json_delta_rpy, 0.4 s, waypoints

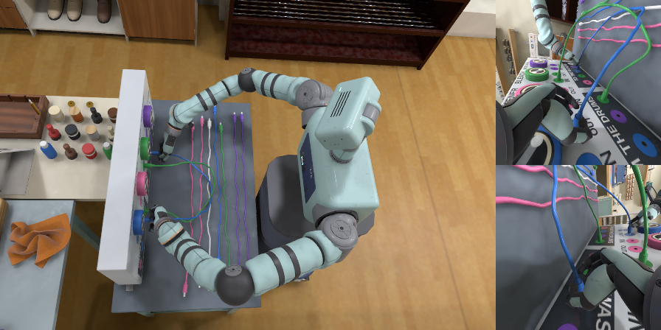R 577 -214 47, 57 0 -82, -1 100 0, 11, tips 14 22 90, 15 57 92, 6 36 62. L 576 96 165, 58 0 -82, 0 100 0, 12, tips 14 -22 90, 15 -56 92, 6 -36 62. Base. Camera 414 456 1382, -13 -42 -90, -99 4 12

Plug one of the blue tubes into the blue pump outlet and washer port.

{"right": {"position": {"x": 1.4, "y": -0.6, "z": 0.2}, "grip": 0.03, "thumb": {"thumb_x": 0.0, "thumb_y": 4.9, "thumb_z": 0.0}, "index": {"index_x": 1.0, "index_y": -8.9, "index_z": 0.1}, "middle": {"middle_x": 0.0, "middle_y": 0.8, "middle_z": -0.6}}, "left": {"position": {"x": 2.2, "y": -0.8, "z": 0.1}, "grip": 0.04, "thumb": {"thumb_x": 1.0, "thumb_y": -4.8, "thumb_z": 0.0}, "index": {"index_x": 0.7, "index_y": 8.8, "index_z": 0.1}, "middle": {"middle_x": 0.0, "middle_y": 0.2, "middle_z": -0.6}}}
